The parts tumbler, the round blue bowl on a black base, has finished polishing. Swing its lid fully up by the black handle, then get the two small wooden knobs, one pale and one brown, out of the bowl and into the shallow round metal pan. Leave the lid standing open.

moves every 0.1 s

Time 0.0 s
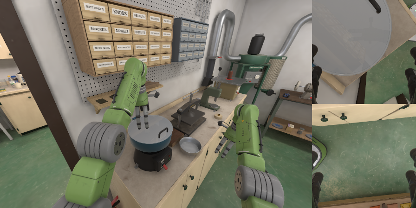C527 R602638379494599513575496566126t518426647i518574647m482574647r482426647e576601304 L484590384508599508502507400126t518574647i518426647m482426647r482574647e465562311

R499499498 L498499498t500499500i500501500m500501500r500499500
L499499500502502504500t500494500i500506500m500506500r500494500
L499499502506506510500t500488500i500512500m500512500r500488500
L500499505510511516500t500489500i500512500m500512500r500488500
L502498508513515522500t500491500i500511500m500511500r500489500
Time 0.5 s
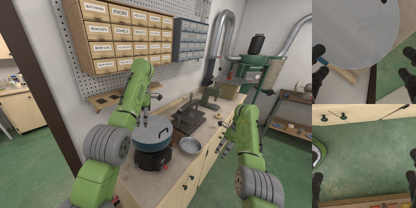C527 R602638379494599513575496566126t518426647i518574647m482574647r482426647e577601304 L484590387493598518489517402108t518562647i518438647m482438647r482562647e469563310

Re500498502 L504499509513516525500t500494500i500511500m500511500r500489500e526523495
L504500508513516526500t500495500i500511500m500511500r500489500
L504501508513517527500t500495500i500511500m500511500r500489500
R498498499 L504500508512517527500t500493500i500511500m500511500r500489500
L503501507512516527500t500492500i500511500m500511500r500489500
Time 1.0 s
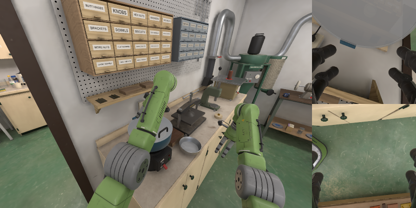C527 R602637379494599513575496566126t518426647i518574647m482574647r482426647e576599304 L486588393459579546450523416082t518553647i518454647m482454647r482546647e481577305

L503501507512515528500t500492500i500511500m500511500r500489500
L502500506511515529500t500491500i500512500m500512500r500488500
L502500505510514529500t500491500i500512500m500512500r500488500
Re501499502 L501499504510514529500t500491500i500512500m500512500r500488500e502536482
L499499504510514530500t500490500i500505500m500505500r500495500
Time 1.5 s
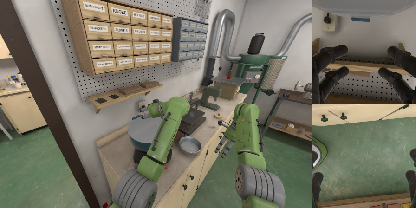C527 R602637379494599512575496566126t518426647i518574647m482574647r482426647e576599304 L487587398443542571422502437052t518539647i518471647m482471647r482529647e486596297

L498498503510513530500t500488500i500505500m500505500r500495500
L498499502510512530500t500492500i500501500m500501500r500499500
L498498501510512530500t500492498i500515496m500515496r500485496
L498498500509512531500t500497500i500501500m500501500r500499500
L498499499508512531500t500493499i500508498m500508498r500492498
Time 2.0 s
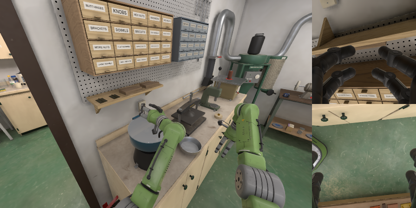C527 R602637379494599513575496566126t518426647i518574647m482574647r482426647e576599304 L487585400449503586418470452031t518527646i518480645m482480645r482520645e481616287

L498500499508512531500t500499500i500494501m500494501r500506501
L498500498508512531500
L499501497507512531500e476521481
L500503496506513531500t500501501
L502504496506513531500
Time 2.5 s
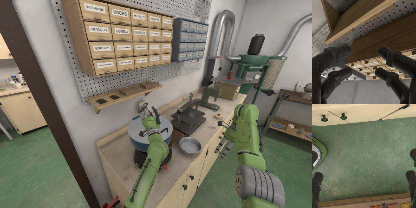C527 R602638379494599512575496566126t518426647i518574647m482574647r482426647e576600304 L489585399481468593440429464036t518526646i518474646m482474646r482526646e469629276

L502506495505513531500
L503507495504513531500
L504507494504514530500
L504507493504514530500
L504507492504514531500
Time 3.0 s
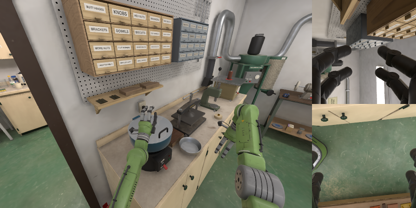C527 R602638379494599512575496566126t518426647i518574647m482574647r482426647e576600304 L493588397519462591474409468036t518526647i518474646m482474646r482526646e459632268

L505507491503514531500
L506506490503514531500e489489500
L505506490503514531500e491493507
L504506491503513531500e492492511
L504505491503513531500
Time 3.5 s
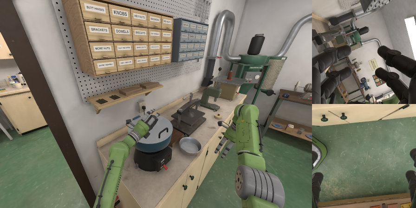C527 R602638379494599513575496566126t518426647i518574647m482574647r482426647e577600304 L499594391560483578523410462036t518526647i518474646m482474646r482526646e454627268

L504505490503513531500
L503505490503512531500
L503504490503512531500e497486519
L502503490503511531500e499487522
L502505491503511532500e500484522
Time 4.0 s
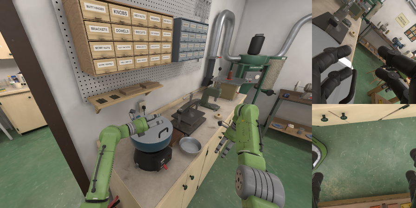C527 R602637379494599513575496566126t518426647i518574647m482574647r482426647e577600304 L502597386575518563559437448036t518526647i518474646m482474646r482526646e452620276

L502504491503511532500
L503504490502510532500e506479521
L503505490501509533500e509481521
L504505490501509533500
L505505490500509533500
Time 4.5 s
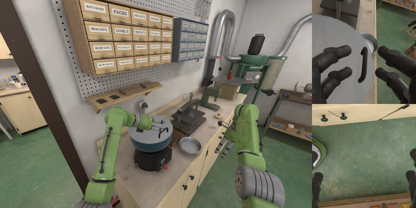C527 R602637379494599513575496566126t518426647i518574647m482574647r482426647e577600304 L503601381562558552573480435036t518526647i518474646m482474646r482526646e456610285

L505505490500507528500
L504504492500505522500
L503503494499503514500
hold
hold
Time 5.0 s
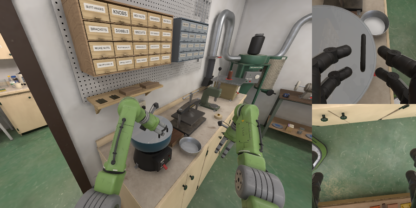C527 R602637379494599513575496566126t518426647i518574647m482574647r482426647e576600304 L505604379547574548571500430036t518526647i518474646m482474646r482526646e461603288

hold
hold
hold
L499499498
L499499497
hold
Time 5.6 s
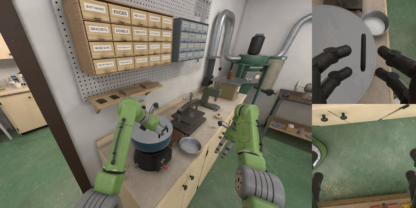C527 R602637379494599513575496566126t518426647i518574647m482574647r482426647e576600304 L505604379547574548571500430036t518526647i518474646m482474646r482526646e461603288

hold
L499501499t500499500
L502506503t500494500i500504501m500504501r500496501
L505511507
L508515510t500494499i500504500m500504500r500496500
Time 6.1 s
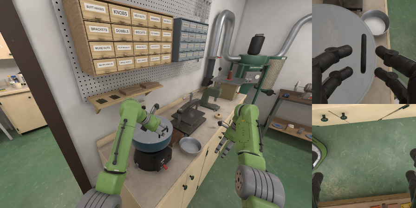C527 R602637379494599513575496566126t518426647i518574647m482574647r482426647e577600304 L506606380547574548571500430029t518522647i518476647m482476647r482524647e462604289

L509516510501500500500t500498499
L507512507t500493498i500510497m500510497r500490497
L503506503t500498500i500502500m500502500r500498500
L501502500t500497501i500504501m500504501r500496501
L499501499t500498501i500502501m500502501r500498501
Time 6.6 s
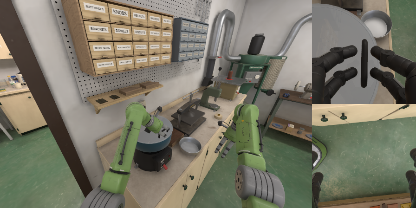C527 R602637379494599513575496566126t518426647i518574647m482574647r482426647e576600304 L510612384547574548571500430019t518517646i518482646m482482646r482518646e463606290

L499500499t500496500i500504500m500504500r500496500
Lt500495500i500505500m500505500r500495500
Lt500495500i500505500m500505500r500495500
Lt500496500i500505500m500505500r500495500
Lt500495500i500505500m500505500r500495500
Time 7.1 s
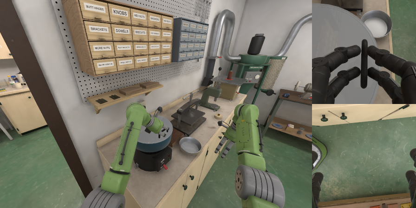C527 R602637379494599513575496566126t518426647i518574647m482574647r482426647e576600304 L510612384547574548571500430006t518510646i518488647m482488647r482512647e464606290

Lt500495500i500505500m500505500r500495500
Li500505500m500505500r500495500
Lt500497500i500505500m500505500r500495500
Lt500490495i500515493m500514493r500486493
Lt500479488i500530482m500530482r500470482
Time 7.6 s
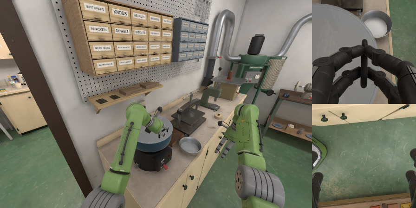C527 R602637379494599513575496566126t518426647i518574647m482574647r482426647e576600304 L510612384547574548571500430000t518506647i518493647m482494647r482506647e464606290

L498496499500500498500t500485493i500521489m500520489r500480489
L497489499499500495500t500493497i500510495m500507496r500492496
L495480500498500490500t500498499i500504498m500501499r500498499
L492471502498499485500i500504498m500501499r500498499
L489467504498498482500t500498499i500504498r500498499
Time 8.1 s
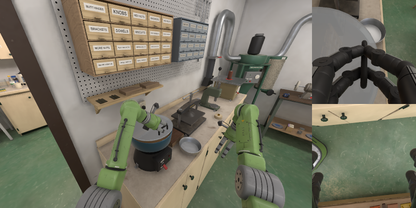C527 R602637379494599513575496566126t518426647i518574647m482574647r482426647e576600304 L508605385556568547571489431000t518505646i518493647m482495646r482505646e460604291

L488465505498498481500m500502499
L487467507497498480500t500498498m500502499r500498498
L485467508497497480500r500498498
L484469509496496481500i500504498m500501498
L483469510496496481500m500501499e486494510
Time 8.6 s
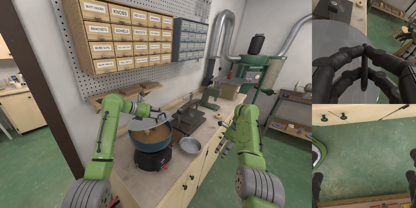C527 R602637379494599513575496566126t518426647i518574647m482574647r482426647e576600304 L503587390574548547566461436000t518506646i518493646m482494645r482507646e453599295

L481471512496495481500m500501499r500498499e487495510
L480472513496494482500e487495510
L478473514495494482500
L477475515494494482500
L477477517494493483500
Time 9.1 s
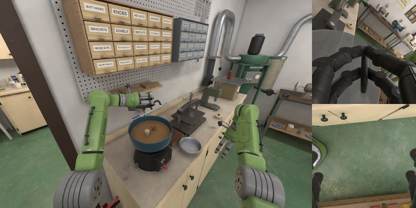C527 R602637379494599513575496566126t518426647i518574647m482574647r482426647e576600304 L493572398582526551554435447000t518506646i518493646m482494645r482507646e446596299

L476478518494492483500
L474480519493492483500
L473482520493492484500
L472484521492492484500
L472486522491492484500
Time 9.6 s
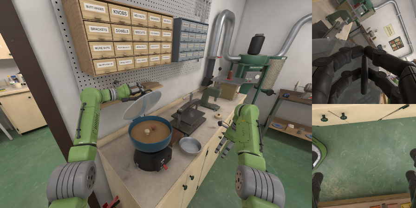C527 R602637379494599513575496566126t518426647i518574647m482574647r482426647e576600304 L482562408580511559539416462000t518506646i518493646m482494645r482507646e441591303

L471488523491492485500
L470490524490493485500
L470493525489493485500t500498499e488488515
L469495526488494486500e487489519
Re500500502 L468498528488496487500e485484522
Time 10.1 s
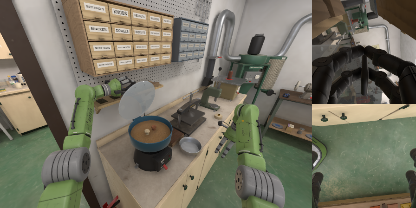C527 R602637379494599513575496566126t518426647i518574647m482574647r482426647e576600304 L465557424574501568515402486000t518506646i518493646m482494645r482507646e435584310

L468501529487498486500
Re500501502 L471503526488499487500e485474521
L476504520490499490500r500497499
L484503513493499494500
L490502506495499496500
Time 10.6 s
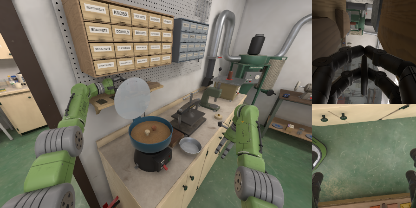C527 R602638379494599513575496566126t518426647i518574647m482574647r482426647e577601303 L452559436573500568495400505000t518506646i518493646m482494645r482507646e428570319

L495501501
L498500498499499499500
L498501498m500502499
hold
hold
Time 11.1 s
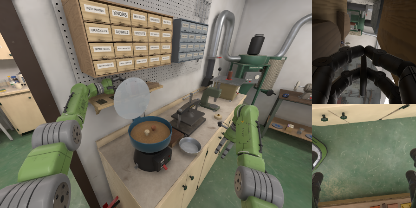C527 R602638379494599513575496566126t518426647i518574647m482574647r482426647e576601304 L450559438573500569493401507000t518506646i518493646m482493645r482506645e426567321

R489495502501495498500t500505500i500495500m500495500r500505500 L499501497t500500499i500501499m500501500r500500499e501508501
R479491505501489496500t500511500i500489500m500489500r500511500 L500501497t500507500i500493500m500493501r500508501e500514502
R469488508502484494500t500512500i500489500m500489500r500511500 Lt500515501i500485501m500484502r500517502e501511501
R464485510502481492500t500510499i500489499m500489499r500511499 L498500496t500516501i500483501m500483501r500517501
R462485509502479492500t500507500i500489500m500489500r500511500 L493500489i500488501
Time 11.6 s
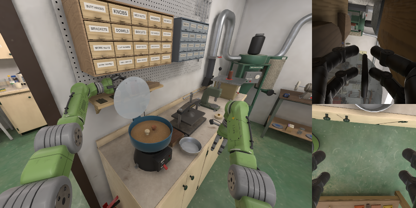C527 R591633383499599514558489580106t518439647i518561647m482561647r482439647e570599304 L451559438573500569493401508021t518519646i518482647m482481647r482519647e427570320

R463484509502478492500t500505500i500489500m500489500r500511500 L486498481t500504500m500495500r500505500
R463485508502478492500t500505500i500488500m500488500r500512500 L479499471i500499500
R463484508502479492500t500506500i500489500m500489500r500511500 L473498464e486525483
R463484508502479492500t500507500i500489500m500489500r500511500 L471500461m500501500r500499500e485523481
R463483509502479492500t500508500i500488500m500488500r500512500 L473499461t500499500
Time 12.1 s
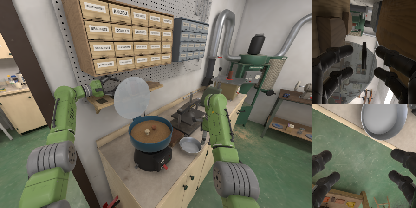C527 R572625388508598519520479596080t518448647i518545647m482545647r482455647e558595306 L439558424572500570493401508030t518523647i518477647m482476647r482524647e421584313

R464484508503479492500t500509500i500488500m500488500r500512500 L477501459
R465483508503479493500t500509500i500495500m500495500r500505500e480489501 L484500457t500499500i500501500m500501500r500499500
R465484506503479493500t500509500i500495500m500495500r500505500 L496502455r500499500
R465482506503479492500t500510500i500496500m500496500r500504500 L508501454
R466485506503479492500t500503500i500494499m500494499r500506499 L518503456
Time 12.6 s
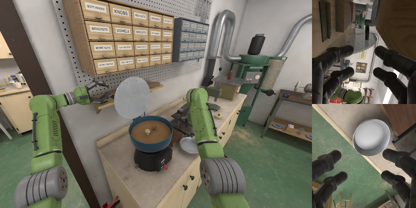C527 R553616393513595528479475595056t518462647i518534647m482534647r482466647e548591306 L433560402571500570492401508028t518522646i518478647m482478646r482523647e419600300

R465485506503479492500t500513497i500478494m500478494r500522494 L524503460
R465487506503479492500t500504500i500499500m500499500r500501500 L524503469
R464488506503479492500t500510498i500490498m500490498r500510498 L519502478
R463490506503480492500t500498502i500511503m500511503r500489503 L511501489
R463492506503479492500 L505500496
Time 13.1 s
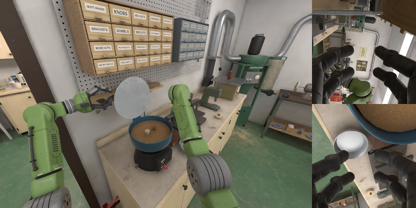C527 R533610398515591538441477578034t518472645i518523645m482523645r482477645e537588307 L442561388572500570492401508028t518522646i518478647m482478646r482522647e424609291

R463494506503479492500t500496501e482494499 Le498501504
R463496505503479492500i500504500m500504500r500496500
R463498505503479491500
R464500505503479492500
R465504505503479492500
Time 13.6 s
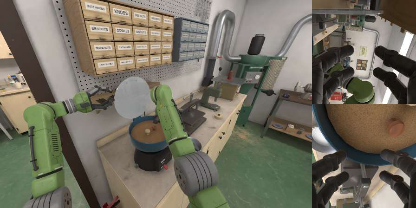C527 R513608402512587547413486548047t518468647i518532646m482532646r482468646e528586306 L442561388572500569493401507028t518522646i518478647m482478646r482522647e425610292

R468506505503479492500
R471508505503479492500
R475509506503480492500
R483509504503484494500
R491506502502488496500
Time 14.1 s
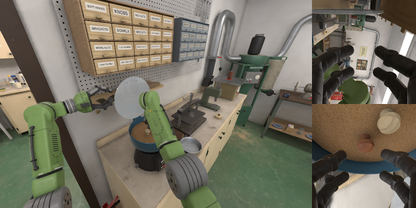C527 R498613406507584554401499514047t518468647i518532646m482532646r482468646e522589305 L442561388572500569493401508028t518522646i518478647m482478646r482522647e425610292

R497503500501493498500
hold
hold
hold
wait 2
R502499498 L502499498
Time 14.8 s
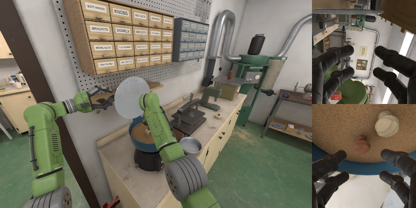C527 R496613406505583555400501508047t518468647i518532646m482532646r482468646e522590305 L442561388573500569493401508028t518522646i518478647m482478646r482522647e425610292

R503499497 L503499498
hold
R502499498
hold
hold
R502505504t500502500i500498500m500498500r500502500
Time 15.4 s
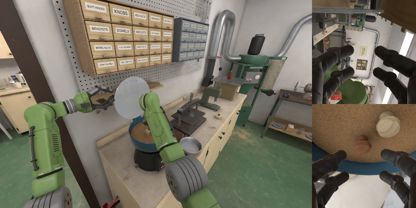C527 R497613406505583555400501508047t518468647i518532646m482532646r482468646e522590305 L443561388573500569493401508028t518522646i518478647m482478646r482522647e425610292

R503512509501500501500t500506499i500492499m500492499r500508499 L502499499
R504517512t500502500i500498500m500498500r500502500 L502499499
R504517512t500499500i500501500m500501500r500499500
R504512508
R502507503t500502500i500498500m500498500r500502500
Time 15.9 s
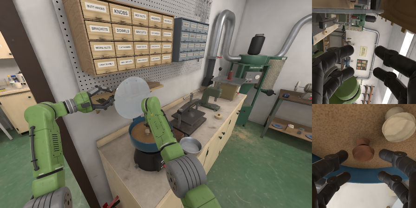C527 R498621412505583556400500508043t518470646i518530646m482530646r482470646e523592308 L443561388572500569493401508028t518522646i518478647m482478646r482522647e425610291

R501502501t500509500i500491500m500491500r500509500
Rt500512500i500489500m500489500r500511500
Rt500508500i500492500m500492500r500508500
Rt500503499i500494499m500495499r500505499
Rt500505497i500490496m500492497r500508497
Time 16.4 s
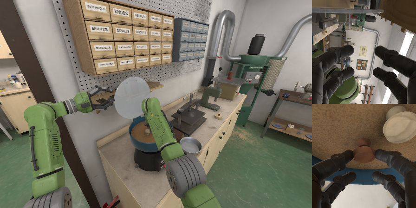C527 R498622412504583556400500508027t518479647i518522647m482520646r482481646e523593308 L443561388572500569493401508028t518522646i518478647m482478646r482522647e425610292

Rt500508497i500486495m500490496r500510496
Ri500488496
Rt500510497i500488496m500494498r500506498
R501495498i500487496
R502490498m500498500r500502500e500490502 Le500500501
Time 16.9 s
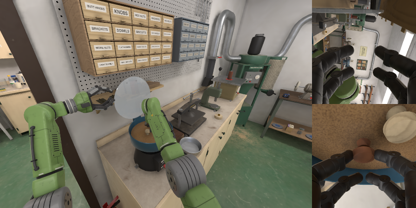C527 R498622412504583556400500508025t518479646i518521646m482509642r482491642e523592308 L443561388573500569493401508028t518522646i518478647m482478646r482522647e425610292

R502480498e500483503 Le500501501
R502472498
R501468498
R501470498e498484507
R501481498e498492505
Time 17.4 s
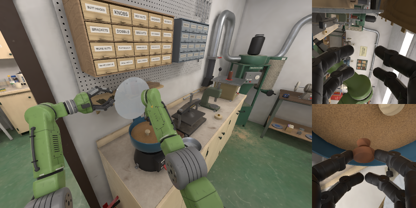C527 R498610412504583556400500508025t518479646i518521646m482508642r482492642e522584310 L443562388572500569493401508028t518522646i518478647m482478646r482522647e425611292

Re499497503
hold
hold
R511495500
R523491502
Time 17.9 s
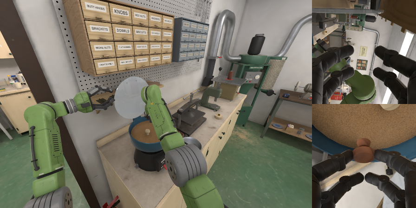C527 R499606413505583556400500508025t518479646i518521646m482508642r482492642e523583310 L443561388573500569493401508028t518522646i518478647m482478646r482522647e425610292

R538488505
R550488508500501500500
R556490510500502500500
R557493510500502500500
R556498509500502500500
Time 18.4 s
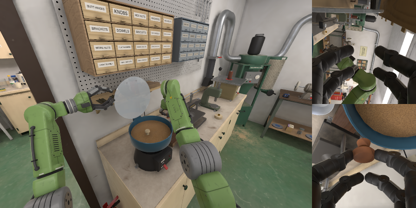C527 R523601418505583556400500510025t518479646i518521646m482508642r482492642e535581313 L443561388573500569493401508028t518522646i518478647m482478646r482522647e424610292

R555502509500503500500
R554508509500503500500
R554513509500503500500e526502507
R551522508500503500500e524506504
R546529507
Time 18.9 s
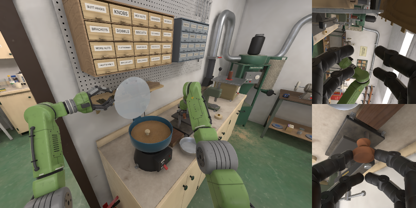C527 R549606423508583555401500514025t518480646i518521646m482508642r482492642e548583316 L442561388572500569493401508028t518522646i518478647m482478646r482522647e424611292

R539539506500502500500
R531543505501503500500
R522549503501503500500
R516552501501503500500
R509554499
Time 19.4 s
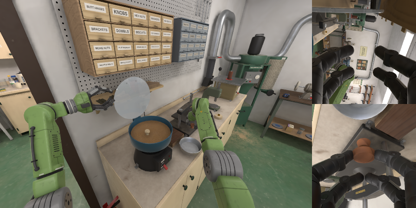C527 R567632426510583555402500519025t518480646i518521646m482508642r482492642e555596316 L442561388573500569493401508028t518522646i518478647m482478646r482522647e424611292

R505555499500502500500
R503555499
R501553498501501500500
R501544497
R500532498
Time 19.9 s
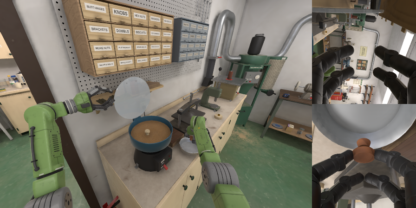C527 R568658427512583554402500522025t518480646i518521646m482508642r482492642e555609315 L442561388572500569493401508028t518522646i518478647m482478646r482522647e424611292

R500515498
hold
R500499498
hold
hold
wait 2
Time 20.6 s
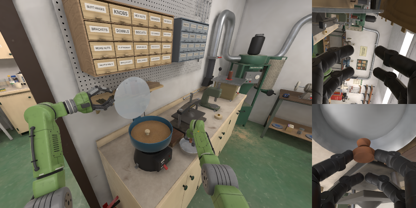C527 R568664427512583555402499522025t518480646i518521646m482508642r482492642e555610315 L442561388573500569493401508028t518522646i518478647m482478646r482522647e424611292

R500499498
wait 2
R500506499
R500514500
R500520501500500499500
R501520502
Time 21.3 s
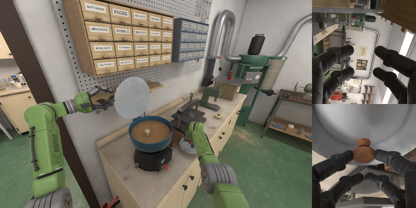C527 R568670428512583555402500522025t518480646i518521646m482508642r482492642e555610316 L442561388572500569493401508028t518522646i518478647m482478646r482522647e424611292

R501516500
R501508499
R501503498
R500501497t500507498i500490497
R500501497t500502499i500497499
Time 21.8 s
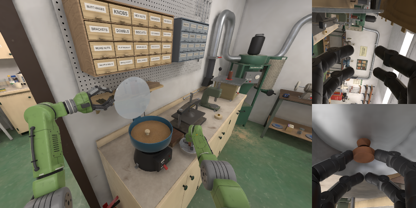C527 R568675428512583555402500522025t518479646i518521646m482508642r482492642e555609318 L443561388573500569493401508028t518522646i518478647m482478646r482522647e424611292

Rt500499500i500501500m500501500r500499500
Rt500499500i500501500m500502500r500498500
Rt500498500i500502500m500503500r500497500
Rt500498500i500502500m500503500r500497500
Rt500494500i500506500m500509501r500491501
Rt500492500i500508500m500516503r500484503
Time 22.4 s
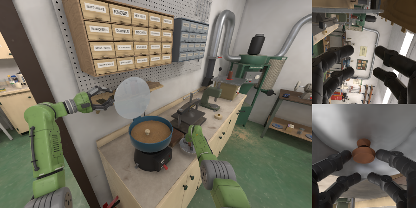C527 R568675428512583555402500522036t518474646i518526646m482514643r482486643e555609318 L442561388573500569493401508028t518522646i518478647m482478646r482522647e424611292

Rt500494500i500506500m500516503r500484503
Rm500512503r500488503
R500498496m500507501r500493501
Rm500504501r500496501
hold
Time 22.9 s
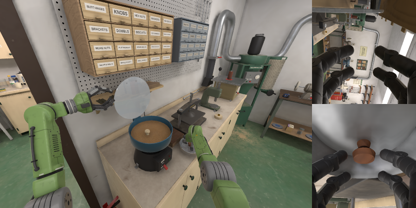C527 R568675428512583555402500522045t518470646i518530646m482530646r482470646e555610317 L443561388573500569493401508028t518522646i518478647m482478646r482522647e424611292

hold
R500488496t500499500i500501500m500502500r500498500
R500476494
R499462492m500501500
R497451490
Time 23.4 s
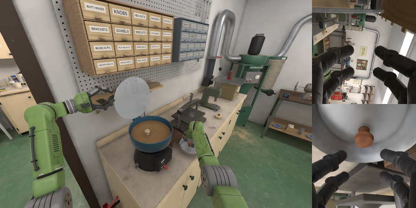C527 R568664426512583555402500522046t518469646i518531646m482531646r482468646e555611314 L443561388573500569493401508028t518522646i518478647m482478646r482522647e424611292

R495445490500498500500
R494444491499496500500
R493445492499494500500
R490446491499493500500
R486448490499493500500
